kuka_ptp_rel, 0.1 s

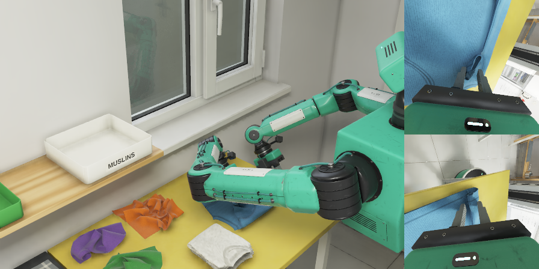R joints 80 21 -111 70 116 -94 -50, 541 -143 811, -64 -7 -77, -76 -8 64, 28. L joints 71 14 -91 59 107 -101 -38, 570 65 819, -64 -5 -77, -77 -8 64, 28. Torso joints 649. Base. Camera -435 1129 1907, 65 -58 -49, -67 -75 0

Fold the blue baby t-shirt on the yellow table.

R: PTP_REL {A1 -0.03, A2 -0.17, A3 0.05, A4 -0.23, A5 0.01, A6 -0.07, A7 -0.04}
L: PTP_REL {A1 0.02, A2 -0.16, A3 0.03, A4 -0.35, A5 -0.02, A6 -0.09, A7 -0.17}
